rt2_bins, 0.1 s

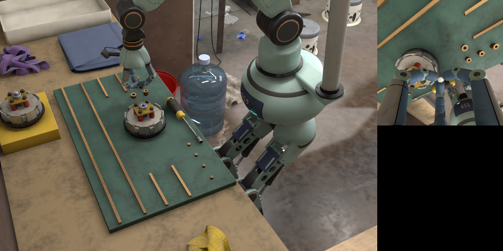R 451 -61 130, 0 -1 -100, -88 -48 0, 9, tips 0 -12 132, 12 6 133, -10 6 132. Base. Camera 785 989 940, -33 -67 -67, -90 44 0

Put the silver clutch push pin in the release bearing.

0 130 143 129 128 128 128 255 128 128 128 128 128 128 128 128 128 128 128 128
